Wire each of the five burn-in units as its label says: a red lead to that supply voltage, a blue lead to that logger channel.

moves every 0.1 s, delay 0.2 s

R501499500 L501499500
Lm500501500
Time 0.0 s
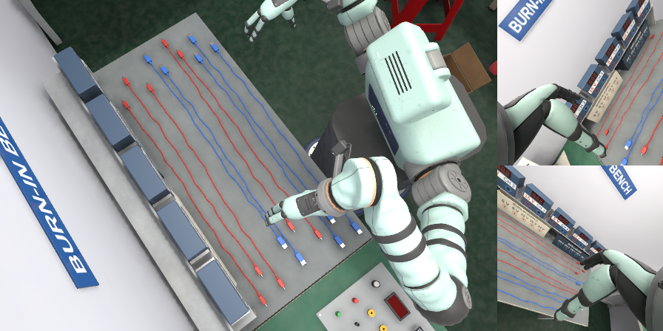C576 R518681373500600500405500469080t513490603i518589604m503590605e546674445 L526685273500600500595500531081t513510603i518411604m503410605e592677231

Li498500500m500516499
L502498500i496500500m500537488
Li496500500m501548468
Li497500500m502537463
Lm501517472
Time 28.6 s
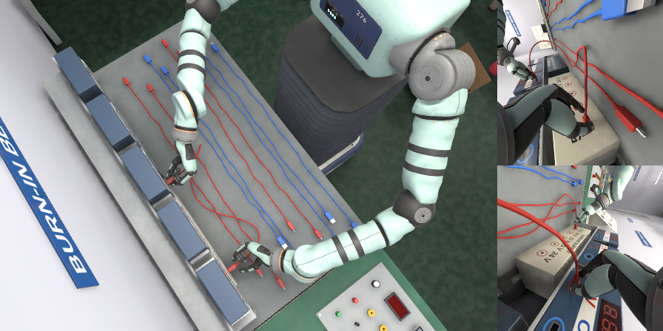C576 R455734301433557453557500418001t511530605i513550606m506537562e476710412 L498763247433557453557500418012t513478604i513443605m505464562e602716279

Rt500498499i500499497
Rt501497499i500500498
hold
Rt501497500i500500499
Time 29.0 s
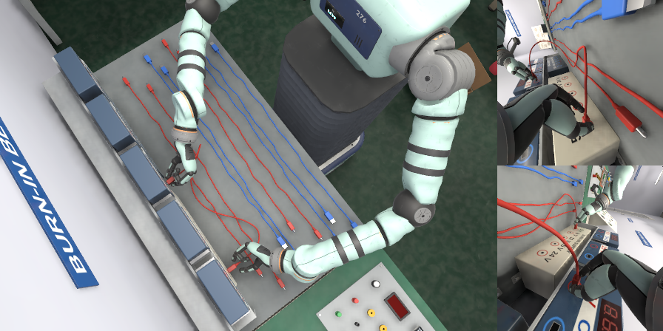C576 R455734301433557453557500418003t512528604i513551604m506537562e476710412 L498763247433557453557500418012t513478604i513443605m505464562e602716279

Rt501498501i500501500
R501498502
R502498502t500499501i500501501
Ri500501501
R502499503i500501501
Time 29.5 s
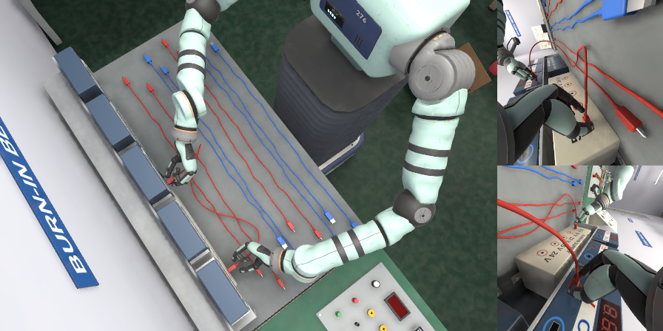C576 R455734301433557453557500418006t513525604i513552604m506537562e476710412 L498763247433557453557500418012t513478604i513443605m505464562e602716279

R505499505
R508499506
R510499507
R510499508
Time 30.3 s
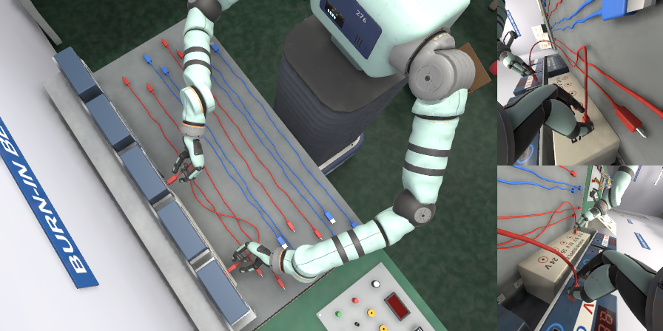C576 R460735304433557453557500418008t513524605i513554605m506537562e477713415 L498763247433557453557500418012t513478604i513443605m505464562e602716279

R501496503t500506500i500497500
R500496503i500496500
R499497501t500505500
R499498500i500496500
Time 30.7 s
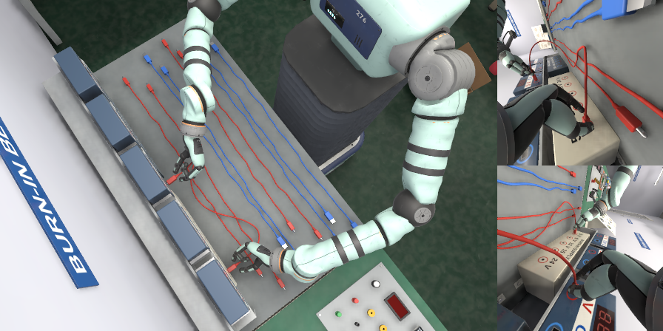C576 R460734304433557453557500418004t513528605i513552605m506537562e477713416 L498763247433557453557500418012t513478604i513443605m505464562e602716279

R499499500t500501500i500499500
R498499500t501506498i501495499
R496499499t501512495i502489496m500500497
R495499497t502518493i503484493
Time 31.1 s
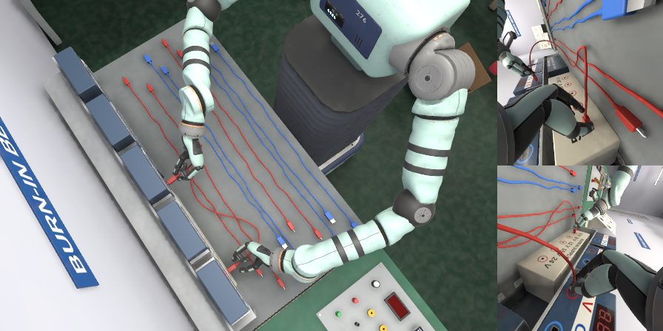C576 R460734304433557453557500418000t513531605i513549605m506537562e477713415 L498763247433557453557500418012t513478604i513443605m505464562e602716279

R493499496t501516493
R490500496t501515494m500500497
R487500496
R486501495m500500497
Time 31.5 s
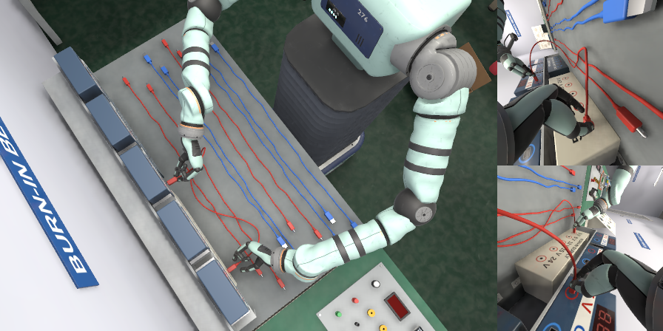C576 R459734303433558453558500418000t515535603i515547605m506537559e477712414 L499762247433557453557500418012t513478604i513443605m505464562e602716279

R488502495
Rm500500498
hold
Rm500500498
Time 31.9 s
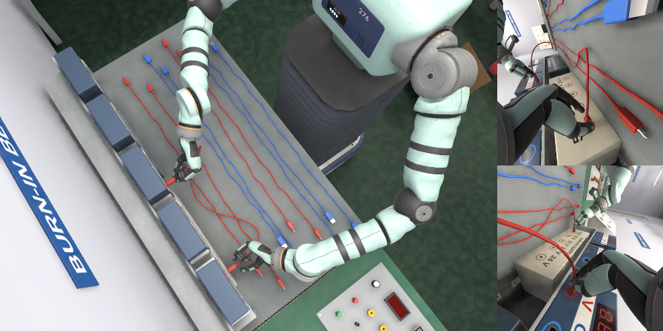C576 R458734302433558453558500419000t516535603i515546604m506537556e477710413 L499762248433557453557500418012t513478604i513443605m505464562e602716279

hold
R490501497m500500498
R494501500t498507497i500492497m500500501 L499500500
R499501503t497496500i498502500m500500505 L500500501
R500501504t497487501i498509501 L501500502
R500500504t498486501i498511501m500500505
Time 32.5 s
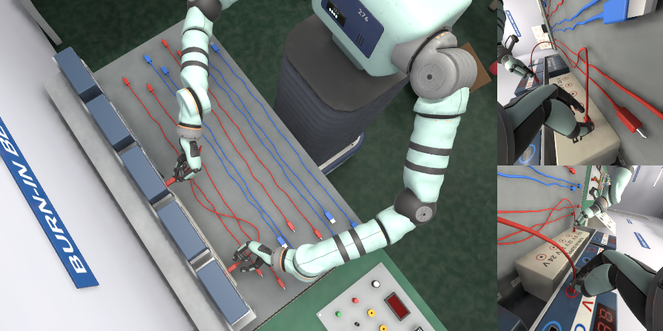C576 R458734302433558453558500418000t515535603i515546604m506537554e477711413 L498763248433557453557500418012t513478604i513443605m505464562e602716279

R501498503t498488501i498511501m500500502 L503497503
R503497503t500495501i499509501m500500502 L504496503
R511493508t500499500i500502500m499500502 L509493506498502498500
R517488516499501500500i500499500 L515488511496505496500
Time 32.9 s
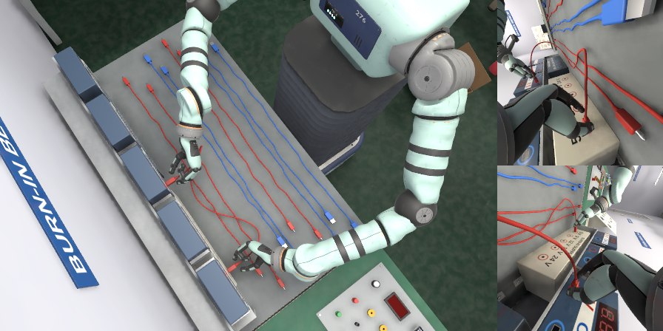C576 R458734303433558453557500418012t512522604i512557605m506537560e477712414 L499763248433557453557500418012t513478604i513443605m505464562e603716279

R515487530498505500500m500500502 L520483515493509492500e517473485
R508489542498510501500t500499500i500499500 L523482516490510488500
R496492552499516501500t500499500m500500501 L521484512489506487500t500495499i500504499m500500499
R486496558499520500500e513523535 L516488508490501488500t500499500i500501500m499500500
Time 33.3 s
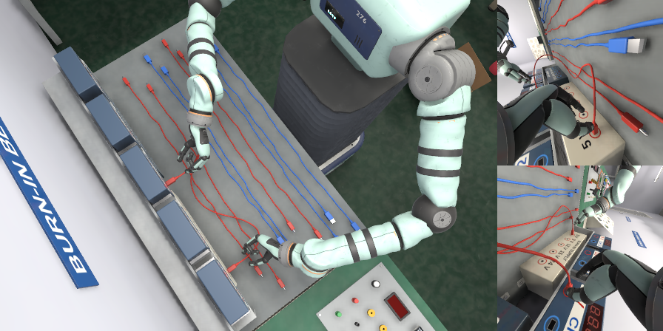C576 R464730312430557456553499415012t513522604i513558605m505537562e477716421 L506758252434559454549488414012t513478604i513443605m505464562e610709275

R480499559500523500500 L512491505492497490500t501494499i501505499m500500499
R477501559501525500500 L510493502493494492500t500502501i500499501m500500501
R475504558501525500500 L508496500496490495500
R475507558500525499500 L506497500499486498500
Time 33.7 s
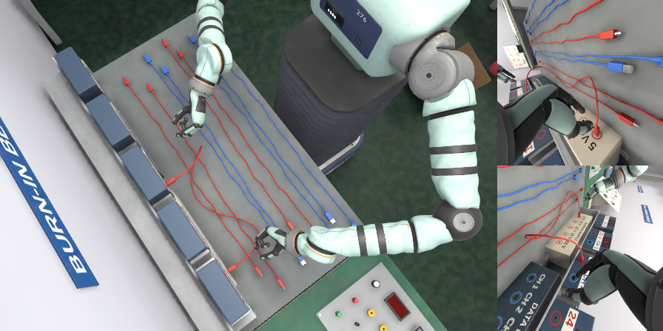C576 R458729337420556478526498403013t513521604i513558605m505537562e482725436 L513754255444562446546469417007t513474604i513446605m505464562e614694270

R475510557500525499500 L504498499501484500500
R474512556501525499500 L502499498501481502500t500501500
R474515555501526499500 L500500496502478503500
R473518555501526499500 L498500494502476505500
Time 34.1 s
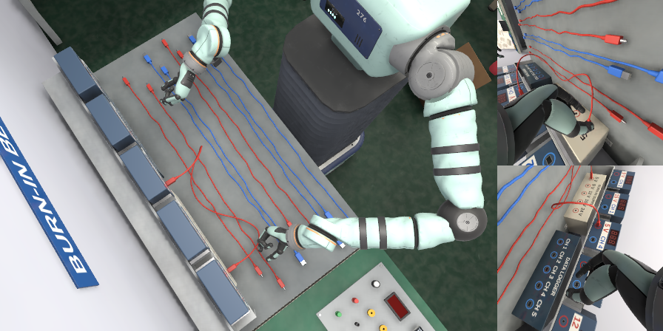C576 R447733363419558508489498401013t513521604i513558605m505537562e489732449 L516754254459563434561466429011t513477605i513444606m505464563e615692269

R473521554501525499500 L496501493502473507500
R473523553501524499500e513505514 L494502492502470508500
R474525551500524499500e511504512 L493504492501468509500
R476528548500523499500e510504508 L493505492500467510500
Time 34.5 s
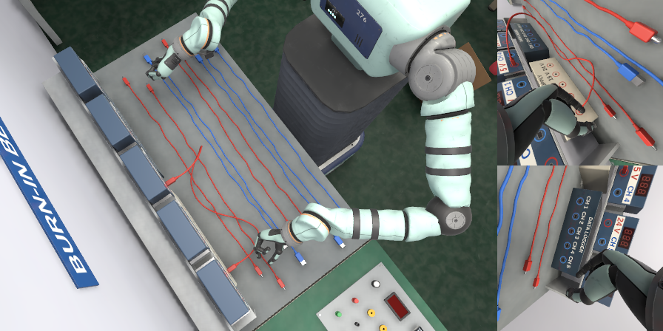C576 R435741387428559537454500411013t513521604i513558605m505537562e497736457 L515755250481563425586474456012t513478605i513444606m505464563e615703273

R480530540500519499500 L493507493499467510500
R485530530500514499500 L493510493498468509500
R492530517500509499500 L492515494497473508500
R497527507499505499500 L492517496497477507500
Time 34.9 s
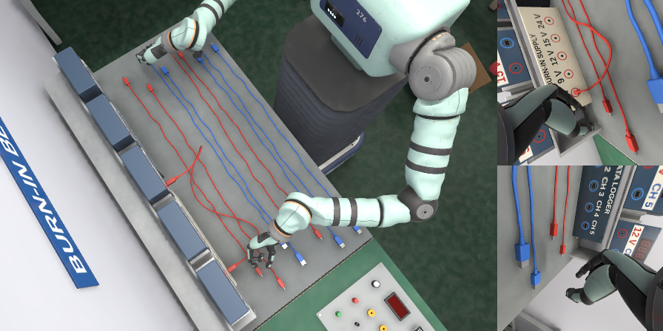C576 R426754406444561556430500429013t513521604i513558605m505537562e501738462 L513758246510563423599488503012t513478605i513444606m505464563e606720282

R500521501 L494515498497480506500
R501514500500501500500 L496511500497482504500
R501506501 L498505501498489502500
hold
